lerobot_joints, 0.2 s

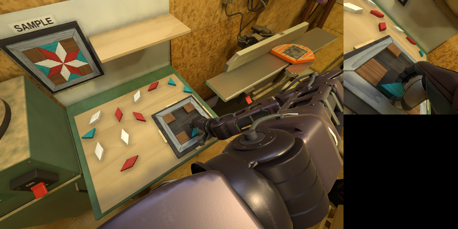R joints 32 82 -94 127 -13 -46 100, 295 -291 60, 0 0 -100, 100 -1 0, 28, tips 13 17 104, 20 57 105, 5 58 105, -9 36 47, -18 35 43. Torso joints 709. Base. Head -32 58. Camera 108 -40 676, 45 -28 -85, -53 -85 0
{"j1.pos": 31.8, "j2.pos": 82.4, "j3.pos": -94.0, "j4.pos": 127.4, "j5.pos": -12.5, "j6.pos": -46.4, "j7.pos": 99.7, "grip.pos": 34, "thumb_x.pos": 12.6, "thumb_y.pos": 17.2, "thumb_z.pos": 104.1, "index_x.pos": 20.0, "index_y.pos": 57.0, "index_z.pos": 105.2, "middle_x.pos": 5.3, "middle_y.pos": 58.2, "middle_z.pos": 105.3, "ring_x.pos": -8.6, "ring_y.pos": 35.7, "ring_z.pos": 47.3, "little_x.pos": -18.2, "little_y.pos": 35.2, "little_z.pos": 42.6, "t1.pos": 709.4, "forward.pos": 0.0, "left.pos": 0.0, "turn_left.pos": 0.0, "pan.pos": -31.9, "tilt.pos": 58.1}

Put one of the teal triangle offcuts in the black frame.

{"j1.pos": 31.9, "j2.pos": 82.1, "j3.pos": -93.9, "j4.pos": 127.2, "j5.pos": -12.2, "j6.pos": -46.4, "j7.pos": 99.4, "grip.pos": 16, "thumb_x.pos": 13.4, "thumb_y.pos": 25.5, "thumb_z.pos": 102.5, "index_x.pos": 19.1, "index_y.pos": 52.3, "index_z.pos": 104.2, "middle_x.pos": 5.4, "middle_y.pos": 54.4, "middle_z.pos": 104.1, "ring_x.pos": -8.7, "ring_y.pos": 35.9, "ring_z.pos": 47.3, "little_x.pos": -17.7, "little_y.pos": 34.8, "little_z.pos": 42.8, "t1.pos": 709.4, "forward.pos": 0.0, "left.pos": 0.0, "turn_left.pos": 0.0, "pan.pos": -31.9, "tilt.pos": 58.1}
